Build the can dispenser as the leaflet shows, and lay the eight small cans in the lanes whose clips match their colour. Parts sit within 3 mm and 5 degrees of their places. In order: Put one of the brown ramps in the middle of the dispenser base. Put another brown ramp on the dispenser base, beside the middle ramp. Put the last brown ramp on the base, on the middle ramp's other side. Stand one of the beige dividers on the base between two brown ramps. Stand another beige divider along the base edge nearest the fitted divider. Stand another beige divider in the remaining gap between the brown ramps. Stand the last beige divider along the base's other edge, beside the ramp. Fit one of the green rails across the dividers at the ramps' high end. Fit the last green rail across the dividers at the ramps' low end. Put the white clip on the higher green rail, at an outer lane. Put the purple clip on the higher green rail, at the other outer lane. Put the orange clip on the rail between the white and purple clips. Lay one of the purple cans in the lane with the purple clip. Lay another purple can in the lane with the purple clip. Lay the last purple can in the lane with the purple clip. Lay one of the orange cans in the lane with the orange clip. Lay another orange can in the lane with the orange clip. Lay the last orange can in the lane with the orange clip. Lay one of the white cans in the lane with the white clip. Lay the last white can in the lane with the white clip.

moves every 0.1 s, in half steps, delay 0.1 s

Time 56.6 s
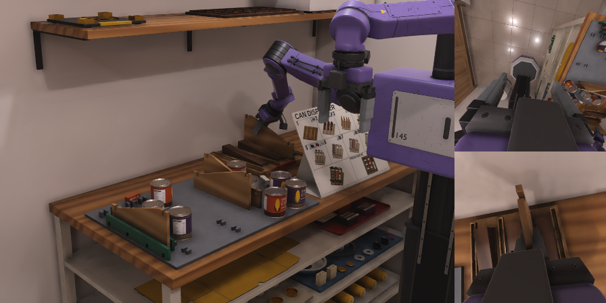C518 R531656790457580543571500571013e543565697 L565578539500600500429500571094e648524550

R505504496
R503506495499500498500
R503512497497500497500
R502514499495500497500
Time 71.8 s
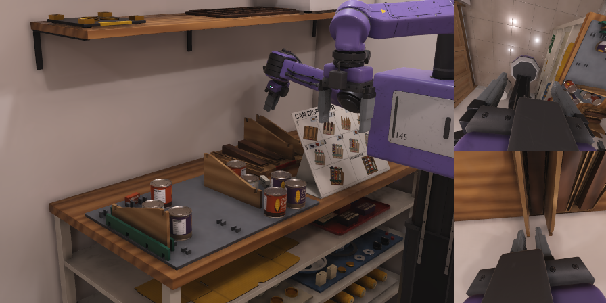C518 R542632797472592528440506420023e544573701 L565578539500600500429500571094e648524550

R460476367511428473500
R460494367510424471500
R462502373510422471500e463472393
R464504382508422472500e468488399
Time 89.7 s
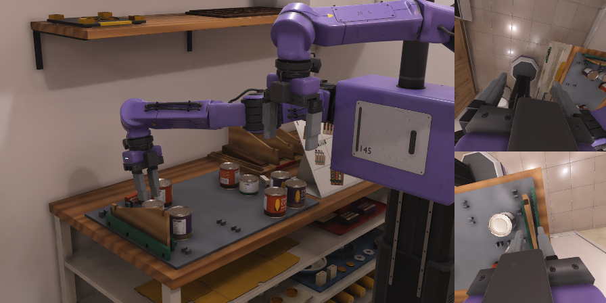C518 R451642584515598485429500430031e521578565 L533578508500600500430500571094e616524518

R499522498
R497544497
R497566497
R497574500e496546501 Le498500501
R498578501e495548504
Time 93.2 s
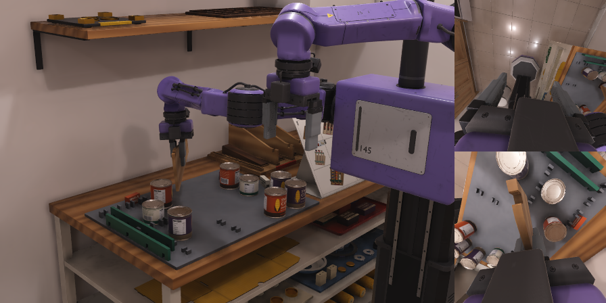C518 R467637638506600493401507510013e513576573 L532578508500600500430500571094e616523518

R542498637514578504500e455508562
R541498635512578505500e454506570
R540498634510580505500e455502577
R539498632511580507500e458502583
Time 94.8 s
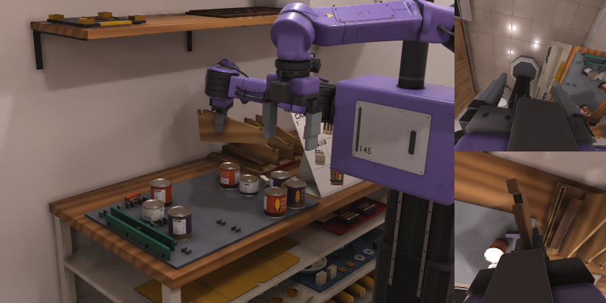C518 R495637734489599510540495592013e497576642 L532578508500600500430500571094e616524518

R534560615500548513500
R524576584501540510500
R515582555501532507500
R505570527502522506500
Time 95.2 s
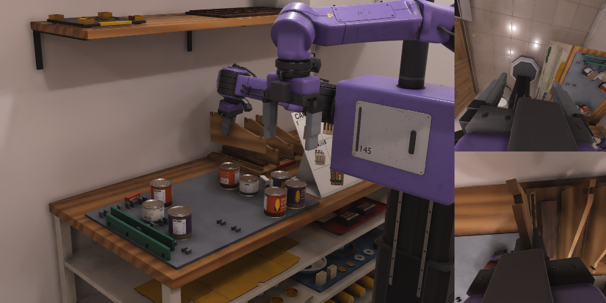C518 R501648753486598513564499577013e506579661 L533578508500600500430500571094e616524518

R501550510503514503500
R498526501
hold
hold
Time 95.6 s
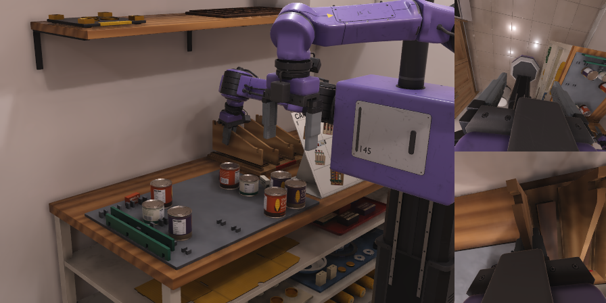C518 R501657755485598515571499571013e508582665 L532578508500600500430500571094e616524518

hold
R500498500501500504500
R498498501502500506500
R498502501
R500508500
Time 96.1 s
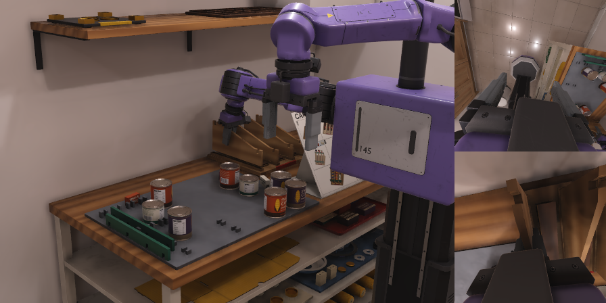C518 R501657755484597516571500571013e508582665 L532578508500600500430500571094e616524518

R502512499
R502514499
R502510496
R503506495
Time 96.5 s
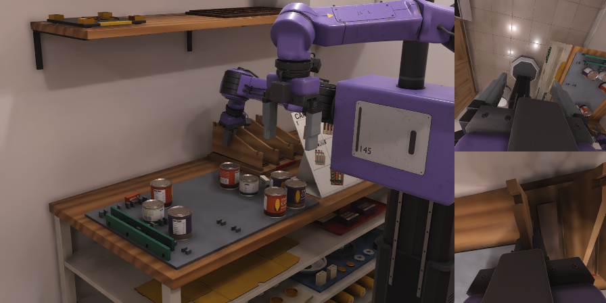C518 R501659755483597516571500571013e508582666 L532578508500600500430500571094e616524518

R505502496
R505504496
R503508497497500497500
R502512499496500495500
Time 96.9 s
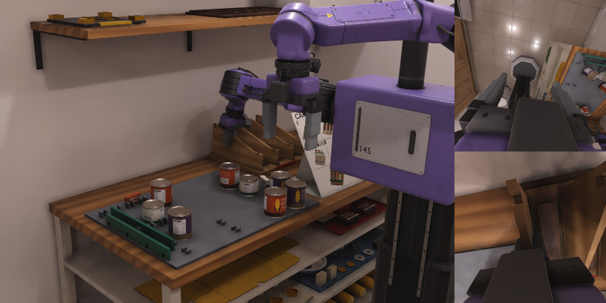C518 R501660755483597517570500571013e508582665 L532578508500600500430500571094e616524518

R502510499
R502506499496500498500
R502502499
hold
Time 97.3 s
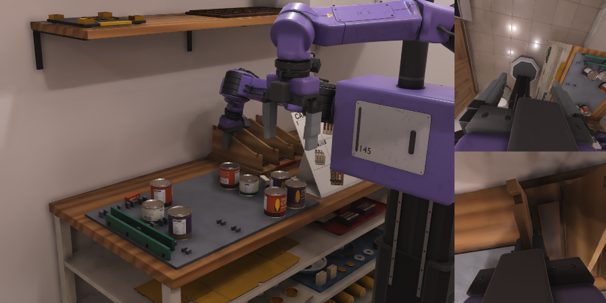C518 R501662755485598515571500571013e509583667 L532578508500600500430500571094e616524518

hold
hold
R502500499500500500510
hold
hold
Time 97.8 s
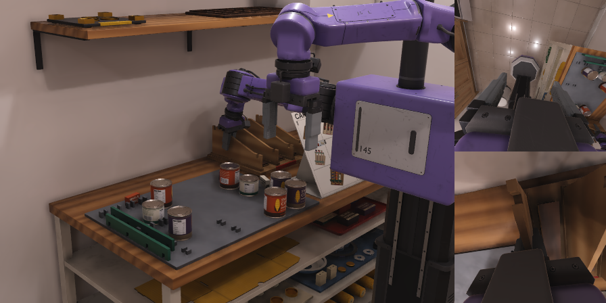C518 R501662755485598515571500571020e510583667 L532578508500600500430500571094e616524518

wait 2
R500498500
R500484500
R500458500
R500430500
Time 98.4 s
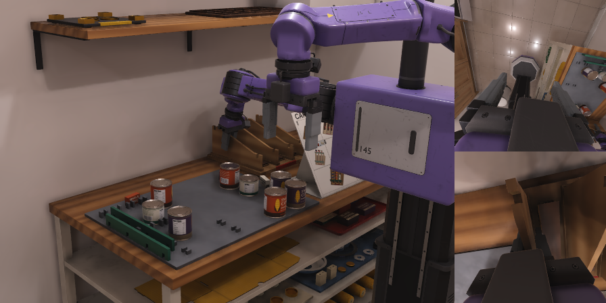C518 R501662755485598515570500571023e509583667 L532578508500600500430500571094e616524518

R501408502
R502404499
R498414491
R489434465
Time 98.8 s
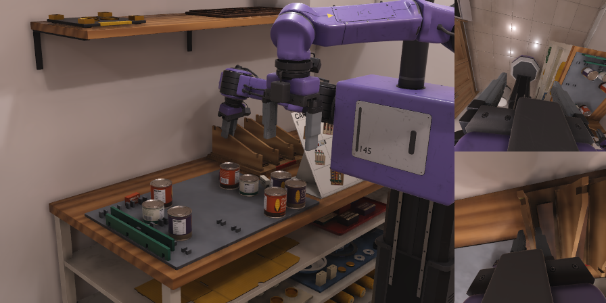C518 R501648755485598515571500571023e508580664 L532578508500600500430500571094e616524518

R475458430499500498500e459486430
R462480393497500497504
R454494368
R450500357495500497500
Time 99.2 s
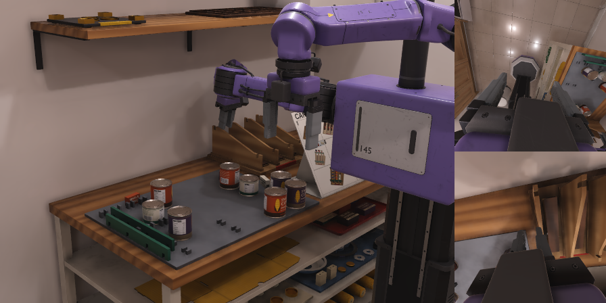C518 R498639746485598515571500571027e502577654 L533578508500600500430500571094e616524518

R451502353495500497500e467484365
R451502353495500497500e479490366
R453502354495500494500e489496363
R451502353495500494500e501490368
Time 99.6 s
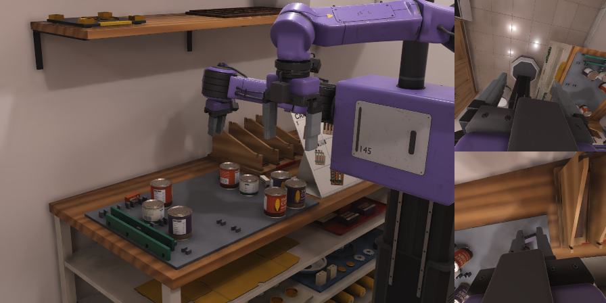C518 R489639721487598513571500571027e495574630 L532578507500600500430500571094e616524518

R450502351495500494500e512486372
R450502351493500495500e522488374
R451502353493500495500e531486379
R453502354493500495500e538490387
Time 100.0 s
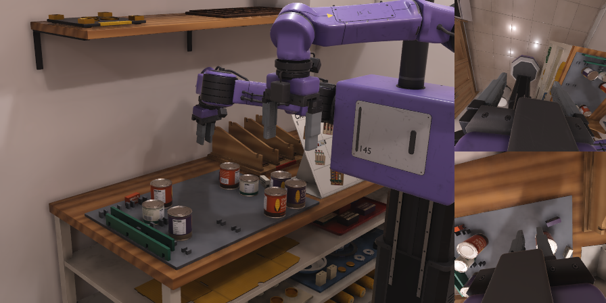C518 R480639696489599511571500571027e496573607 L532578507500600500430500571094e616524518

R451502353493500495500e546486393
R451502353493500495500e551490399
R451502353495500494500e554490409
R451502353495500494500e555490419
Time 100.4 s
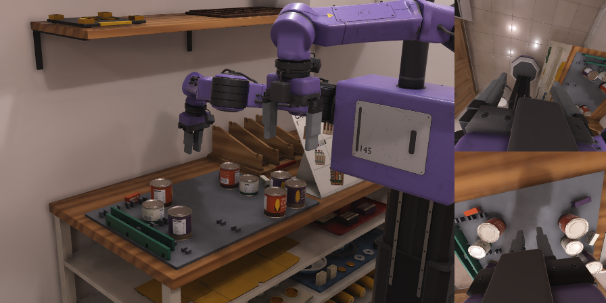C518 R472639670492599508571500570027e504571588 L533578508500600500430500571094e616524518

R450500354495500494500e554488431
R450500354493500495500e553488439
R450500354e551492446
R450500354495498497500e546492456
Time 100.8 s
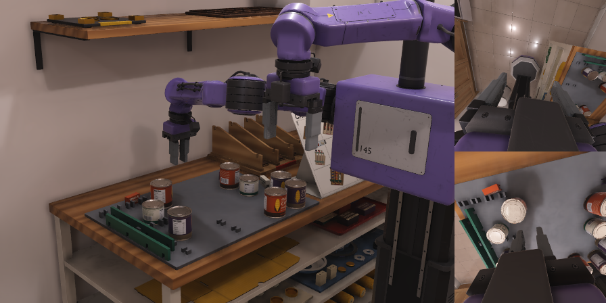C518 R463639645495600505571500570027e513569575 L533578507500600500430500571094e616524518

R450500354495500497500e538494465
R451500355495500497500e531496474
R450500354495500497500e527494480
R451500355496500495500e520498486
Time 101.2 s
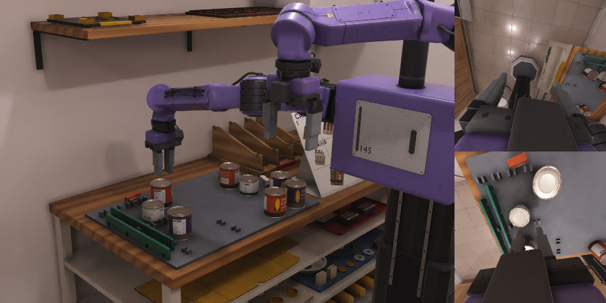C518 R454639620497600503571500570027e521569567 L533578507500600500430500571094e616523518

R451500358e509500492
R457506372496500498500e502508496
R464518392
R475528424
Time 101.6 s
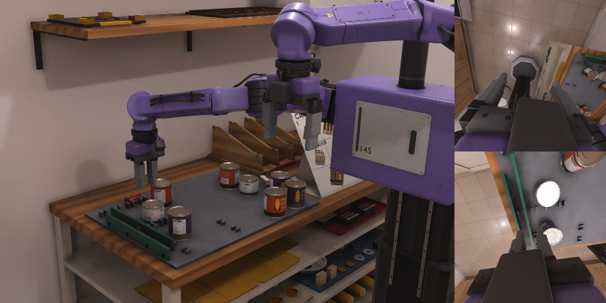C518 R446639595500600502571499570027e523569565 L533578507500600500430500571094e616523518

R484536456
R493532482
hold
hold
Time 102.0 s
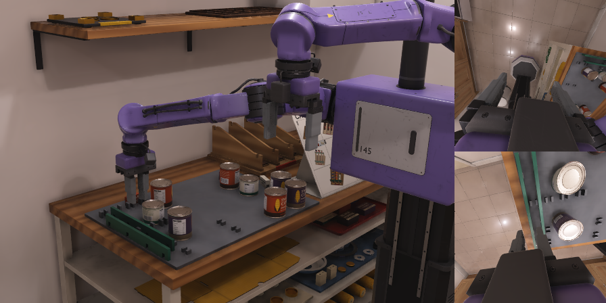C518 R442644585500600500571500570027e522572566 L532578507500600500430500571094e616524518

R500500500
hold
hold
R497524503499500498500
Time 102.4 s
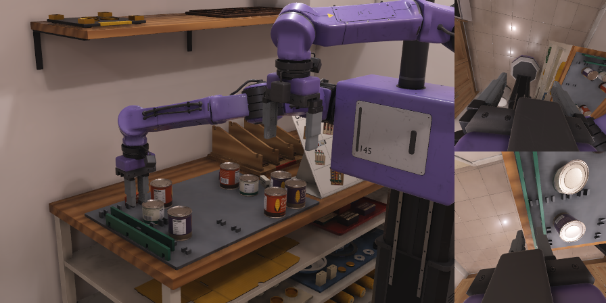C518 R442645584500600500571500570027e522572566 L533578507500600500430500571094e616524518

R494550505e487530506
R495576504e484544506
R498588501e487552503
R502592499e490552503
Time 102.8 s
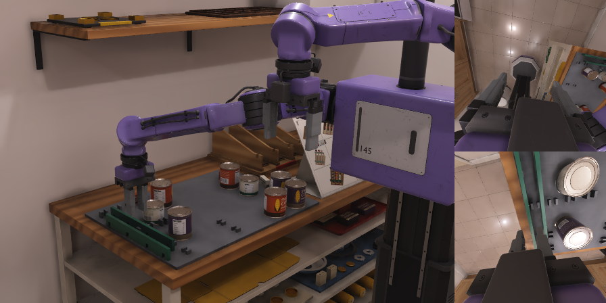C518 R441654585501600500571500570027e520576566 L533578508500600500430500571094e616524518

R503592500e494552505
R501576502e491542508
R500558500e492536506
R500532500e495520504
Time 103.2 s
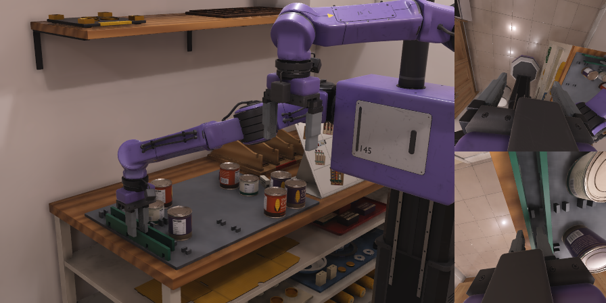C518 R442669585501600500571500570027e518585567 L533578507500600500430500571094e616523518

R502516499
hold
hold
hold
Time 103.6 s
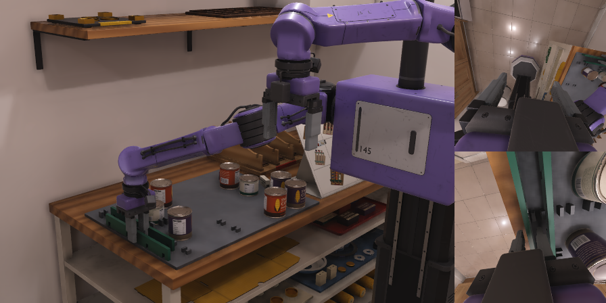C518 R442672585500600500571500570027e518587568 L533578507500600500430500571094e616524518

R500498500500500500473
hold
hold
hold
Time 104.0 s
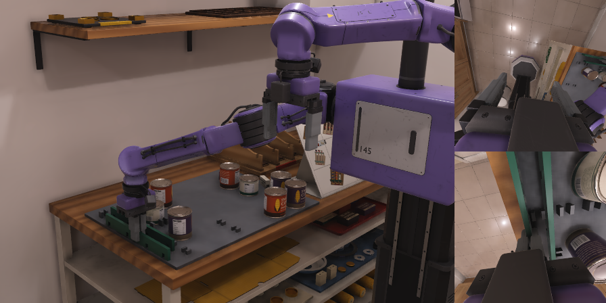C518 R442672585500600500571500570008e518587568 L532578507500600500430500571094e616524518

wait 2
R500472500
R500444500500498500500
R502408514500490500500e509448492
R507394536502482499500e509444495
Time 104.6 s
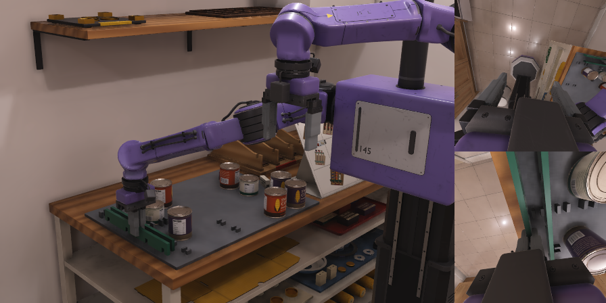C518 R441667585500600499571500571008e518585567 L532578508500600500430500571094e616524518

R511394572503472500500e507446499
R513408602503466500500e495456510
R516430628503460500500e484466519
R517450638502458499500e474478528
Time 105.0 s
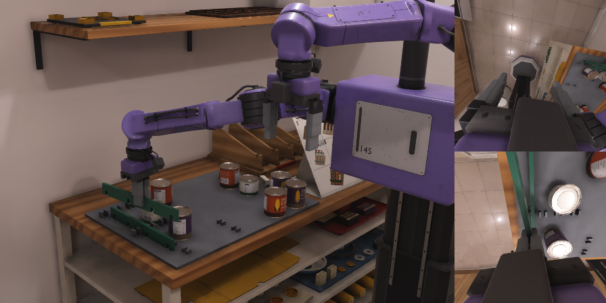C518 R443649597499600500558500582008e520576567 L533578507500600500430500571094e616524518

R518466645502456499500e467484536
R518474645503454500500e461496541
R519478646503454500500e458502546
R521480645503454500500e454502554
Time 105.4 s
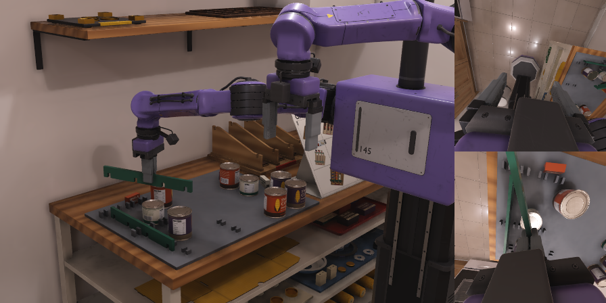C518 R446643622499600501534499594008e514572573 L532578508500600500430500571094e616524518

R521480645503458500500e452502561
R518482642501464502500e456502563
R515484626501470502500e461504562
R514486606503478500500
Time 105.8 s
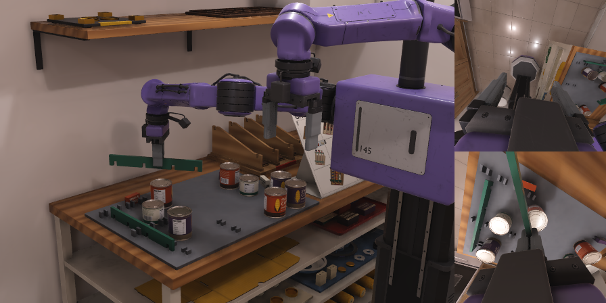C518 R449640647499600501510499600008e506572583 L532578508500600500430500571094e616523518

R511488578503486500500
R509490550503492500500
R504494526
hold
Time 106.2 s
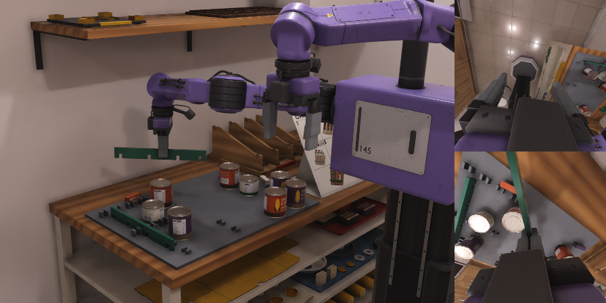C518 R451638661499600502501498600008e501572592 L532578508500600500430500571094e616524518

hold
hold
R502500499
B494500500
B483500500
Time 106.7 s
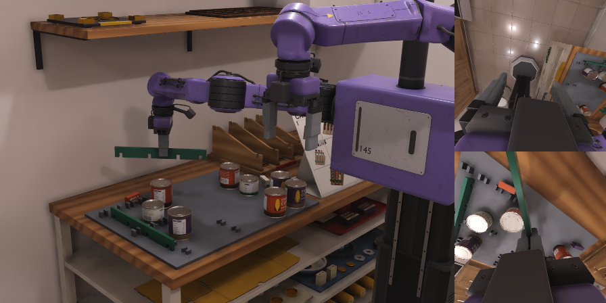C518 R451638661499600503501497600008e501572593 L532578508500600500430500571094e616524518

B470500501
B459500502
B449500502
B440500502
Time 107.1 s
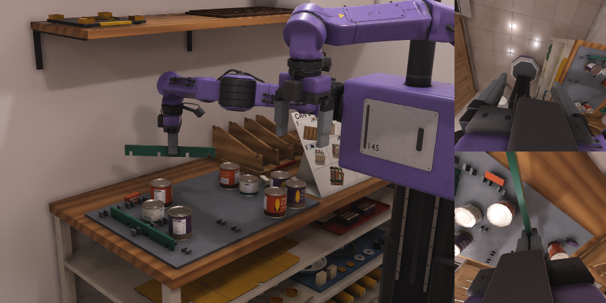C518 R460638670499600503500497600008e509573600 L541579516500600500430500571094e623524525

B434500502
B431500502
B431500502
B432500502
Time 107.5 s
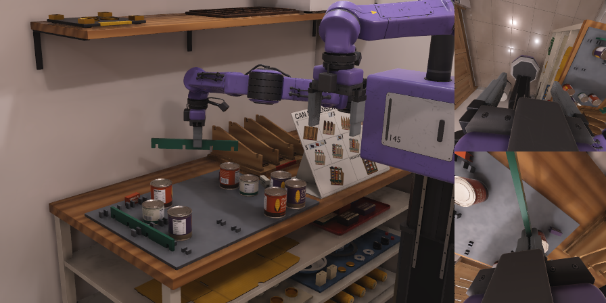C518 R479638688499600503500497600008e527572617 L561578535500600500429500571094e642524544

B435500502
B442500501
R499500498 B451500501
B461500501
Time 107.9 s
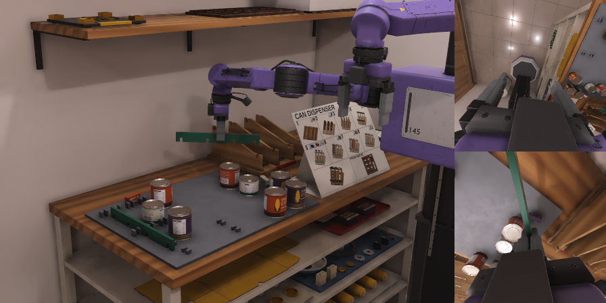C518 R497638706498600502500498600008e545572636 L580578553500600500429500570094e661524562

B472500501
B485500500
hold
hold
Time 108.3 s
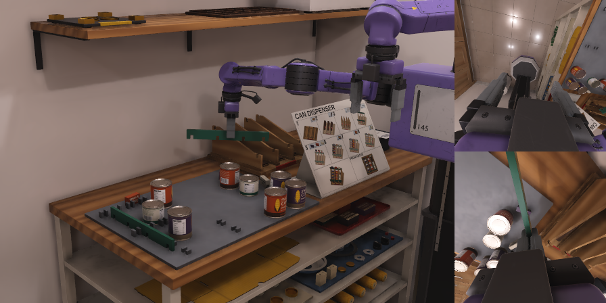C518 R504638713498600502499498600008e554572644 L587578560500600500429500570094e670524571

hold
hold
hold
hold
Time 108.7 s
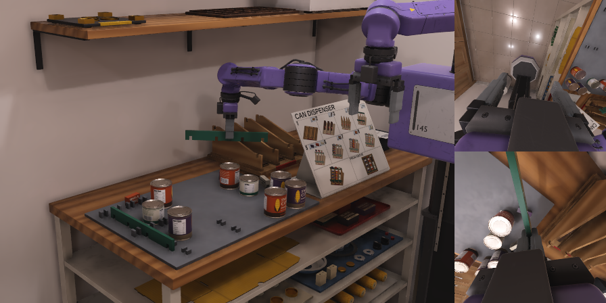C518 R503638712499600503499497600008e554573644 L586578559500600500429500570094e670524571

hold
hold
R500498500
R501484514500496500500
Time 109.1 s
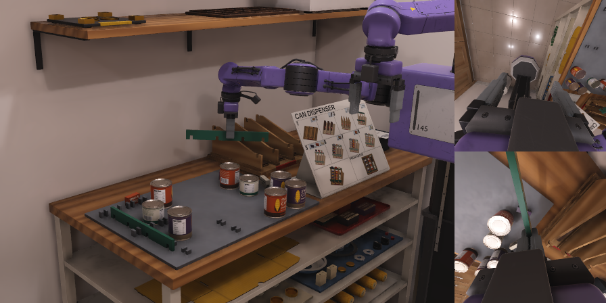C518 R503638712498600503499497600008e554572644 L586578559500600500429500570094e670524571

R505468535500492500500
R511468569500484500500
R514480602501476502500e475500570
R516494627501468502500e470514590
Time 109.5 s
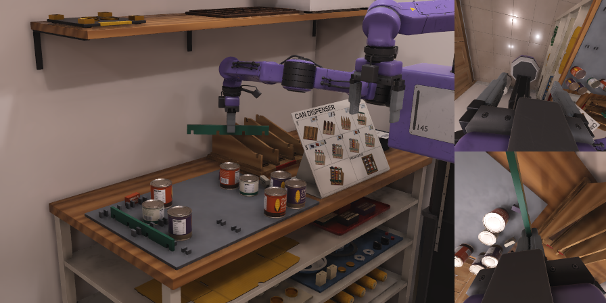C518 R504634720499600502493497600008e553570648 L586578559500600500429500570094e670524571

R517500637503462500500
R518500641503456500500
R518500641504454502500
R519498640504452502500e494518619
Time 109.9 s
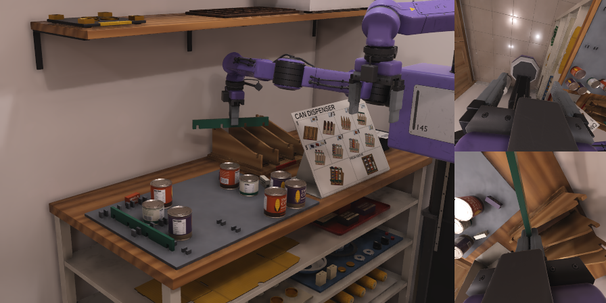C518 R507633743498600503470497595008e548572665 L586578560500600500429500570094e670524571

R519498640504452502500e504520624
R519498640506454501500e513520629
R517500639504456502500e527518639
R517500631504462502500e538518634
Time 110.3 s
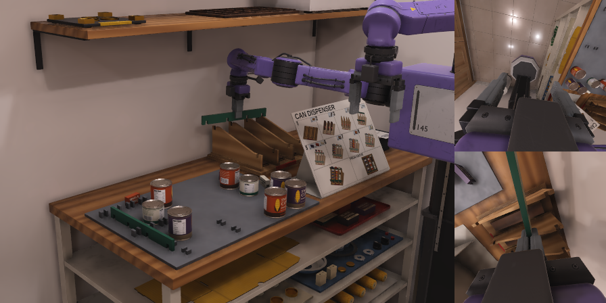C518 R510633767497600504445495583008e548575687 L586578559500600500429500570094e670524571

R516500619503470500500e553522633
R514504595504480502500
R509510570503486500500
R503520539
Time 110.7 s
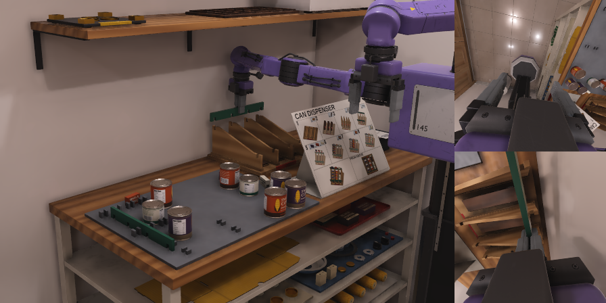C518 R513634787497600504431495572008e556578710 L586578560500600500429500570094e670524571

R500526516501496502500
R498522501
hold
hold
